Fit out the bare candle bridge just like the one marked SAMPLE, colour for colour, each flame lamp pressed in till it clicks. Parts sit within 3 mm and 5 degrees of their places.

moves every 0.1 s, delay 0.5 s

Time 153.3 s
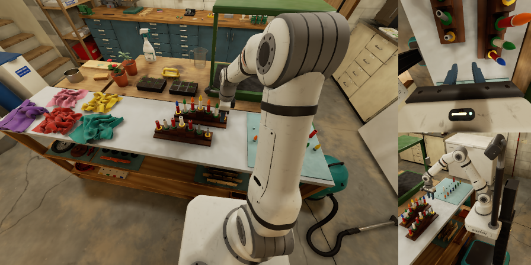C552 R538642383499600500518500598034e542528309

R553510504
R553510504
R553511504
R553512504
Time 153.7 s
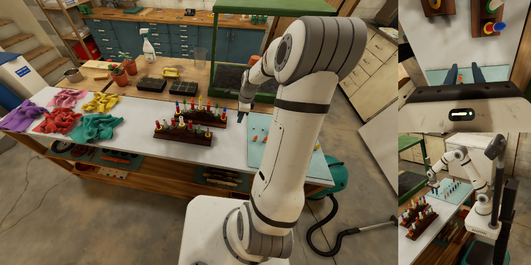C552 R561646384499600500518501598034e552530312

R552513504
R549513503
R543513503
R530511502
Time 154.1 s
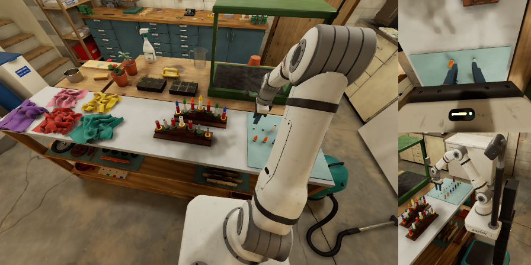C552 R584650386499600499518501598034e563535317

R518509502
R508505501
hold
hold
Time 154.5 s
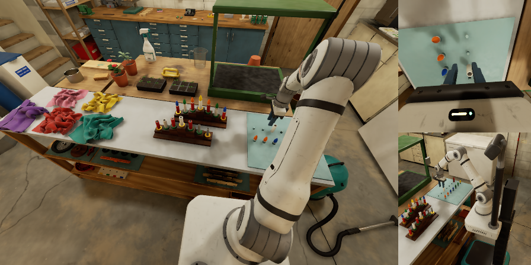C552 R605656388499600499518501598034e574542321

hold
hold
hold
hold
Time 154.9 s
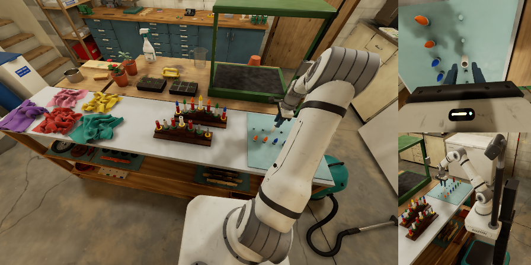C552 R613659388500600499518501598034e577545323

R500505500
R500510500
R500512500
R500511499
R500511499
R500512500
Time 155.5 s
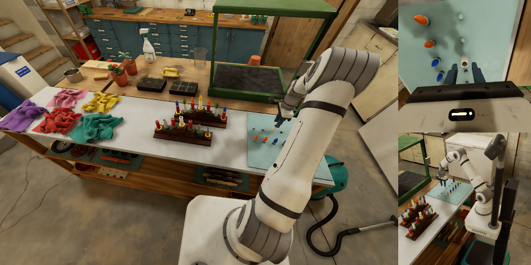C552 R612659388500600500518500598034e577545323

R500512500
R500510500
R500505500
hold
